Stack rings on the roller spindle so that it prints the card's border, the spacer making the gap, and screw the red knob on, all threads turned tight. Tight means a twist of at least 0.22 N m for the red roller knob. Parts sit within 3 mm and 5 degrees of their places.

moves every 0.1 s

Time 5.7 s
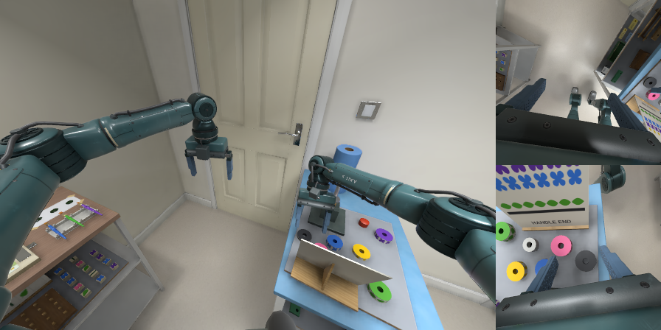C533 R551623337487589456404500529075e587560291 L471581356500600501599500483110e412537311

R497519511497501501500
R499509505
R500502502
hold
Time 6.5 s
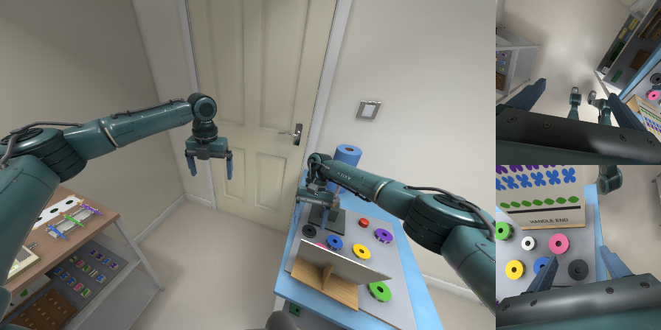C533 R551621339486588455405500530075e582560293 L471581356500600501598500483110e412537311

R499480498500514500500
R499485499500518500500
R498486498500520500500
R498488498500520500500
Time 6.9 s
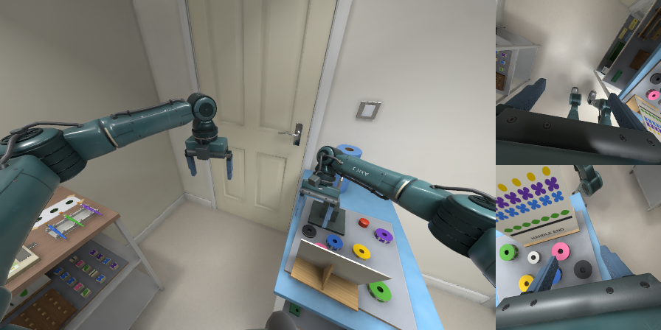C533 R550613338474588460417500555075e591558290 L471581356500600501599500483110e412537311

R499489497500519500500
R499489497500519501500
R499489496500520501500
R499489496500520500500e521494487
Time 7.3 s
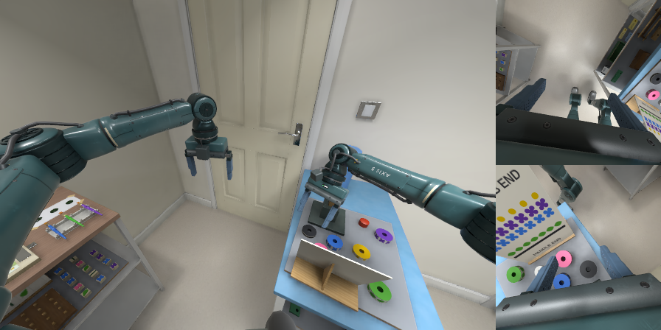C533 R550608336463588470436500577075e600557285 L471581356500600501599500483110e411537311

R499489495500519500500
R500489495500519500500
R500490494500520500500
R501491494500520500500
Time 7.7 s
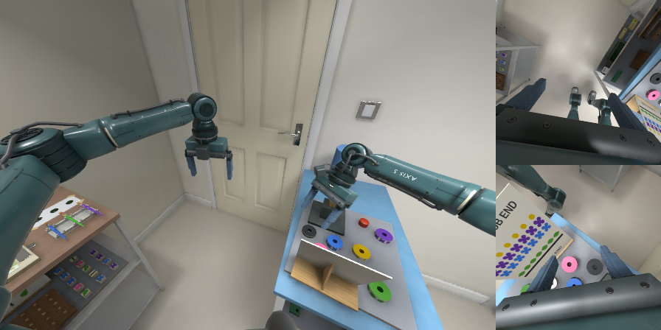C533 R550604334457588480457500590075e608555279 L471581356500600501599500483110e411537311

R501492493500519501500
R502494492500519501500
R502497492500519500500
R503501494500517500500
